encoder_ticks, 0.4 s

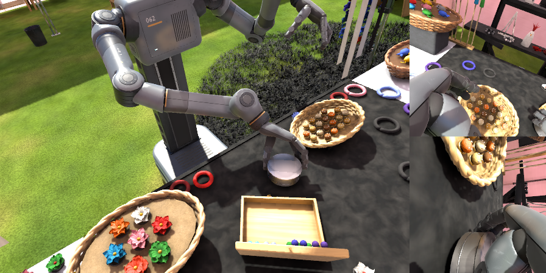R joints 67 26 -80 71 22 -44 22, 736 16 44, 52 -35 -78, 58 82 1, 82, tips 18 -3 124, 28 94 126, 6 98 125, -17 101 121. L joints 7 44 18 135 54 -88 81, 528 301 276, 31 -69 -65, -81 -55 19, 96, tips 17 13 122, 29 -106 124, 6 -107 125, -18 -107 121. Torso joints 562. Camera 1076 -382 662, -66 31 -68, 53 84 -14
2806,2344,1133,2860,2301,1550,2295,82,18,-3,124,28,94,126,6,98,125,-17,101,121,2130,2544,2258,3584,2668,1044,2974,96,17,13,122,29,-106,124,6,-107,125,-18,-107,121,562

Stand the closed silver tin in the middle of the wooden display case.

2847,2390,1138,2865,2384,1568,2237,68,17,6,126,28,91,126,6,94,125,-17,97,122,2133,2546,2258,3583,2669,1042,2976,96,17,13,122,29,-106,124,6,-107,125,-18,-107,121,561
